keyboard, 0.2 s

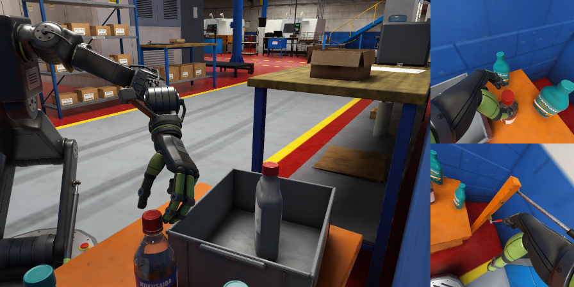R -566 79 581, 0 100 0, 18 0 -98, 96, tips 15 -12 123, 21 106 124, 4 106 125, -13 107 122, -28 104 102. L -104 295 486, -34 84 -41, -78 -1 62, 56, tips 15 -11 125, 24 -82 126, 7 -82 125, -10 -40 66, -22 -39 59. Camera 1094, 0 33 94, 100 0 0

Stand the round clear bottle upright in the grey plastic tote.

L> a5 f11 s6 k1 x22 thumb 0 -6 0 index 0 7 0 middle 1 7 0
